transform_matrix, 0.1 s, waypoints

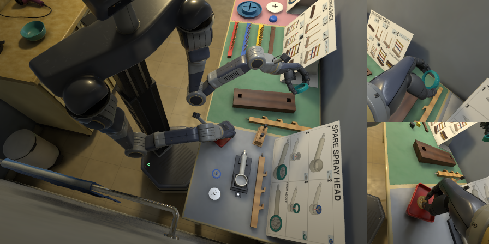R 304 149 25, 0 0 -100, 14 99 0, 0, tips 16 36 124, 16 57 126, 7 44 66, -10 42 59, -21 41 53. L 437 448 232, 76 -6 -65, -8 -100 0, 52, tips 15 -13 124, 24 -79 126, 7 -80 125, -10 -43 56, -22 -42 51. Base. Camera 531 -224 1009, -37 26 -89, 69 72 -8
right matrix: -0.990 0.139 -0.002 0.304 0.139 0.990 0.001 0.149 0.002 0.000 -1.000 0.025; gripper: 0.000; thumb: 0.016 0.036 0.124; index: 0.016 0.057 0.126; middle: 0.007 0.044 0.066; ring: -0.010 0.042 0.059; little: -0.021 0.041 0.053
left matrix: 0.643 -0.081 0.762 0.437 -0.053 -0.997 -0.061 0.448 0.764 -0.001 -0.645 0.232; gripper: 0.052; thumb: 0.015 -0.013 0.124; index: 0.024 -0.079 0.126; middle: 0.007 -0.080 0.125; ring: -0.010 -0.043 0.056; little: -0.022 -0.042 0.051
base: 0.000 0.000 0.000

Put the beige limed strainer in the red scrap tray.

right matrix: -0.989 0.148 -0.004 0.304 0.148 0.989 -0.005 0.149 0.004 -0.005 -1.000 0.025; gripper: 0.005; thumb: 0.016 0.032 0.124; index: 0.016 0.061 0.125; ring: -0.010 0.042 0.058
left matrix: 0.643 -0.081 0.762 0.437 -0.053 -0.997 -0.061 0.448 0.764 -0.001 -0.645 0.233; gripper: 0.038; thumb: 0.017 -0.031 0.122; index: 0.022 -0.069 0.124; middle: 0.007 -0.071 0.123; ring: -0.010 -0.041 0.056; little: -0.021 -0.041 0.051
base: 0.001 0.000 0.000
